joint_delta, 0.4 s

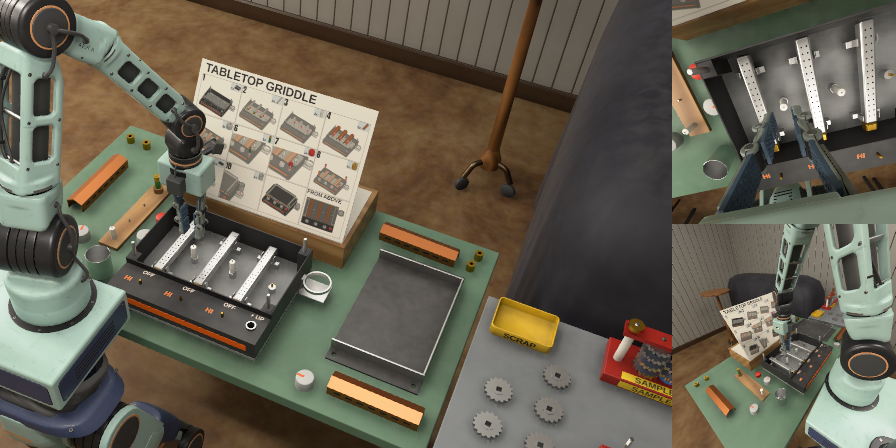R joints -13 14 -33 134 13 35 -27, 346 -99 135, 0 0 -100, -4 -100 0, 24. Torso joints 406. Base. Camera -604 -692 1241, 69 20 -70, 35 -93 8

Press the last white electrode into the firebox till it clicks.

R502500500500501500498500 B500486500
